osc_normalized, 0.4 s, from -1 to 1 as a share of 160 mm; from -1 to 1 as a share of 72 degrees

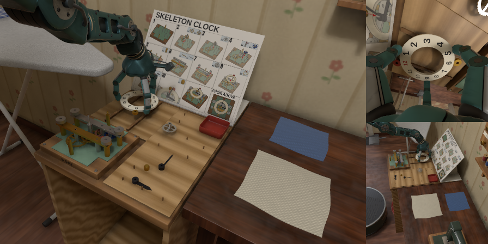R 573 280 807, 0 0 -100, -96 -28 0, 114, tips 0 -66 153, 57 33 153, -56 32 153. Base. Camera 169 -356 1263, 56 59 -58, 76 -64 9

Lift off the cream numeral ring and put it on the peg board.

[-0.002, -0.002, -0.054, 0.000, 0.000, 0.000, -0.34, 0.000, 0.000, 0.000, 0.000, 0.000, 0.000, 0.000, 0.000, 0.000, 0.000, 0.000, 0.000]
